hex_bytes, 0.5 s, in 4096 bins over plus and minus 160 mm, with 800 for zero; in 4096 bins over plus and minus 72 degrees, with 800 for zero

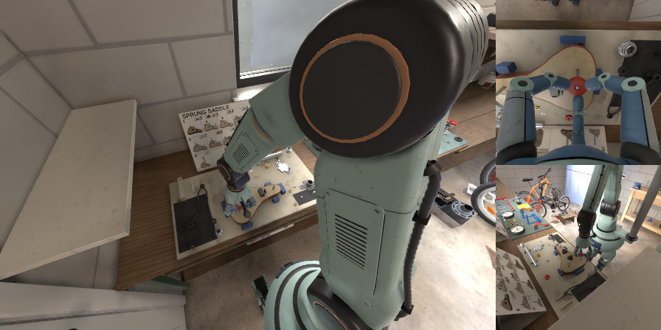R -35 596 283, 0 100 0, -99 0 14, 25, tips 0 -22 132, 17 10 132, -17 10 132. Base. Head -22 51. Camera 709, 0 77 63, 100 0 0

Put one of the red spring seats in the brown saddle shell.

80A7F7A5C800800800ED88008008008008008007F47F3800800800800800800
